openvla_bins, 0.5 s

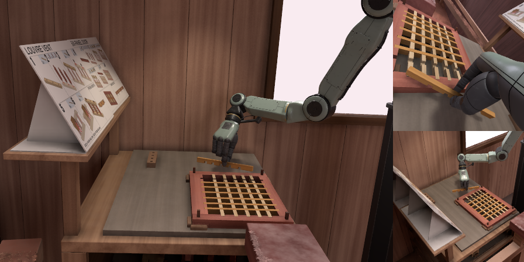R 117 122 1559, -9 98 15, -50 8 -86, 0, tips 19 41 148, 22 68 151, 8 52 85, -14 49 76. Base. Camera 592, 5 -97 -26

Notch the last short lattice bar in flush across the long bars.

129 129 117 125 196 146 0 128 128 128 128 128 128 128 128 128 128 128 128 128 128 128
